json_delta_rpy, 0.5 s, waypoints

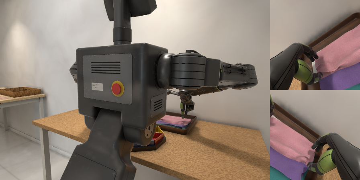R 583 -75 81, 16 8 -98, 99 6 16, 39, tips 15 20 124, 24 74 125, 6 74 125, -10 40 66, -22 39 60. L 595 125 62, 15 -8 -99, -99 1 -15, 39, tips 15 -20 124, 24 -74 125, 6 -74 125, -10 -40 66, -22 -39 59. Base. Camera -436 -342 386, 84 53 -14, 53 -85 1

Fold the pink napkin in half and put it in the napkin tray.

{"right": {"position": {"x": -5.3, "y": -4.4, "z": 11.3}, "rotation": {"roll": 0.0, "pitch": 0.8, "yaw": -0.5}, "thumb": {"thumb_x": 0.1, "thumb_y": -0.7, "thumb_z": 0.0}, "index": {"index_x": 0.0, "index_y": 0.3, "index_z": 0.0}, "middle": {"middle_x": 0.0, "middle_y": 0.3, "middle_z": 0.0}, "ring": {"ring_x": 0.0, "ring_y": 0.1, "ring_z": -0.6}, "little": {"little_x": 0.2, "little_y": -0.7, "little_z": 0.2}}, "left": {"position": {"x": -11.8, "y": 7.7, "z": 22.9}, "rotation": {"roll": 0.5, "pitch": 0.5, "yaw": -0.5}, "thumb": {"thumb_x": 0.1, "thumb_y": 0.7, "thumb_z": 0.0}, "index": {"index_x": 0.0, "index_y": -0.3, "index_z": 0.0}, "middle": {"middle_x": 0.0, "middle_y": -0.3, "middle_z": 0.0}, "ring": {"ring_x": 0.0, "ring_y": 0.0, "ring_z": 0.1}, "little": {"little_x": -0.2, "little_y": -0.3, "little_z": -0.6}}}
